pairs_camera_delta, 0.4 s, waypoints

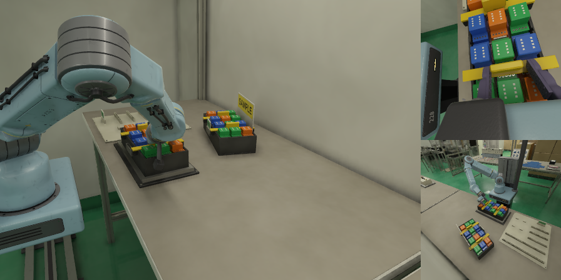R -183 2 916, -40 25 88, 88 -18 45, 56. Base. Camera 441, 1 -93 -38

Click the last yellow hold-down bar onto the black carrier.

position x=+1 y=-3 z=-2 rotation rx=-0.3 ry=+0.0 rz=+0.1 grip=+8 | base forward=+0 left=+0 turn_left=+0.0
